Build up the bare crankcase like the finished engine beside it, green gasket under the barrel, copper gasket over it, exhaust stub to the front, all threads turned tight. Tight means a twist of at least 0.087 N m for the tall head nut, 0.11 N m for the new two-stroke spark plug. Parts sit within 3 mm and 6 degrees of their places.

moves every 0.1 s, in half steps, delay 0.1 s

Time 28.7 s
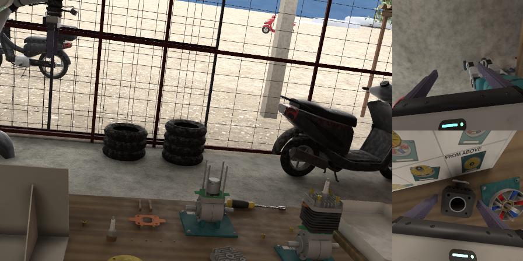C514 R355650537500600500403500523124e284567518 L347561737500600500515500401128e282509773

R500508500
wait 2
R500500500500500500460
R500502500500500500460
R500502500500500500460
hold
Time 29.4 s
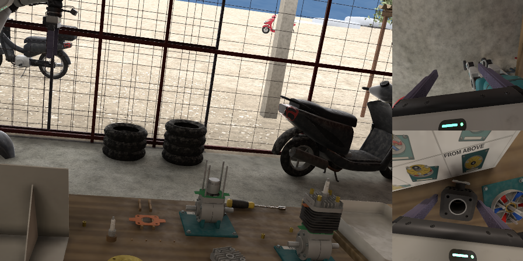C514 R356652537500600500403500523124e285567518 L347561737500600500515500401128e282509773

R500500500500500500460
R500500500498500499479
hold
hold
hold
hold
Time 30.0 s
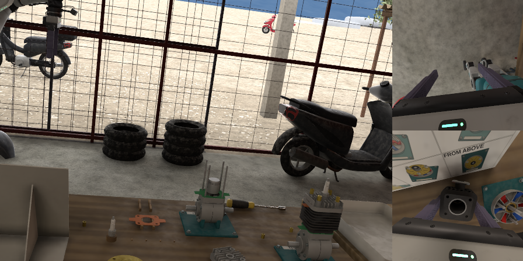C514 R355652537500600500403500523092e285567518 L347561737500600500515500401128e282509773

R500478500
R500454500e486508504
R504424501e486508504
R503398503501500498500e492506504
R502392501e496504502
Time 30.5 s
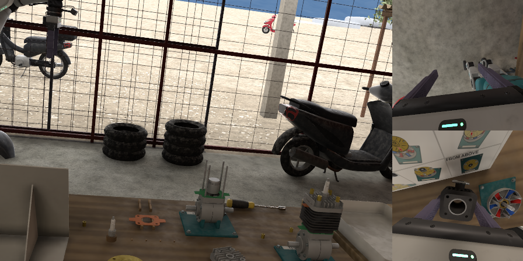C514 R355642536500600500403500523092e283568518 L347561737500600500515500401128e282509773

R502404501498502499500
R503432503498510499500
R505454504500520500500
R506466505500532500500
R509468505498540499500e511502496
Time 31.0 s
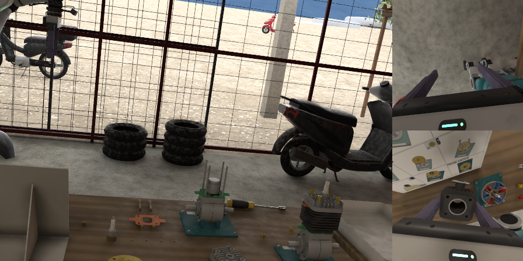C514 R356624537500600500406500534092e284568518 L347561737500600500515500401128e282509773

R510468506498544499500e514504496
R511468509500544500500e519498496
R512470510500544500500e522494495
R514470509500544500500e522492495
R514470509500544500500e519496496
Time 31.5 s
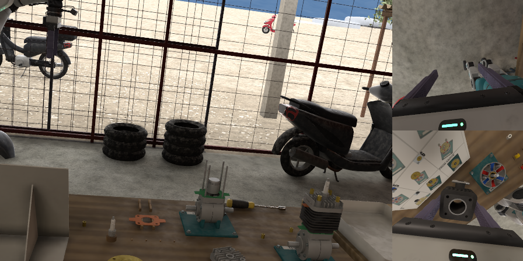C514 R359618539500600500428500570092e288567517 L347561737500600500515500401128e282509773

R514472512500544500500
R514472512498546499500
R515472510498546499500
R515472510500544500500
R514472512500544500500
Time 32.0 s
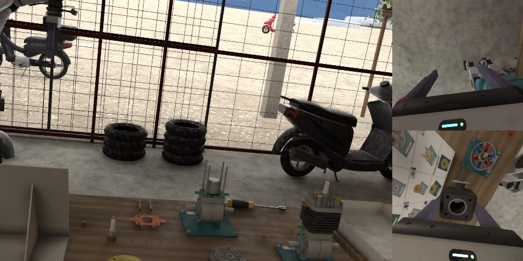C514 R363612541500600500465500594092e294565516 L347561737500600500515500401128e282509773

R514474512500544500500
R517474511500544500500
R517474511500544500500
R517474511500544497500e521496500
R517474511500546497500e523498501
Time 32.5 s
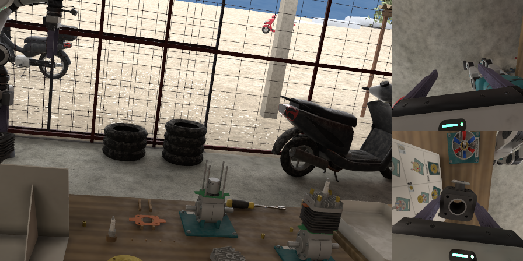C514 R368608544500600500508500600092e301562516 L347561737500600500515500401128e282509773

R515474513500546500500e524494499
R515474513500544500500e527490502
R515474513500544500500
R517472511500544500500
R517474511500544500500
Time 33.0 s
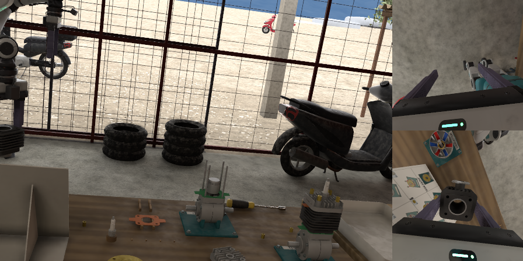C514 R372603547500600500550500587092e307560516 L347561737500600500515500401128e282509773

R518476513500544500500
R517474514500544500500
R515474513498544499500
R515474510498544499500
R517474511500546500500
